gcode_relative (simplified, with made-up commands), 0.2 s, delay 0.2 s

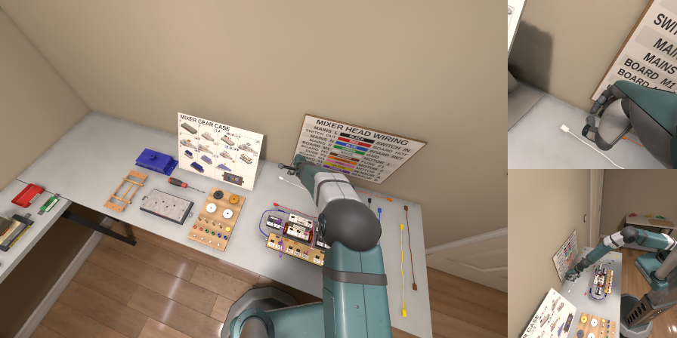R 187 710 130, -24 15 -96, 55 84 -1, 1, tips 17 35 106, 18 59 108, 7 43 74. Base. Head 82 58. Camera -50 242 930, 7 52 -85, 99 -14 0

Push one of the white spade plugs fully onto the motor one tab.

G91 G1 X0.4 Y3.7 Z-21.4 A0.0 B0.0 C0.0 S1.1
